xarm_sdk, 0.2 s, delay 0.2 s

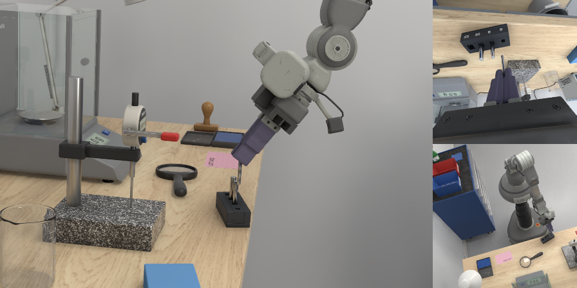R 520 122 119, 56 16 -81, -27 96 0, 4. Camera 466 1254 415, 8 -97 -24, -99 -10 7
arm.set_servo_cartesian([519.7, 121.5, 119.3, 179.9, 35.9, -164.5])
arm.set_gripper_position(41)

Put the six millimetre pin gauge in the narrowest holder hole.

arm.set_servo_cartesian([517.7, 127.7, 90.1, 179.8, 36.0, -164.5])
arm.set_gripper_position(0)
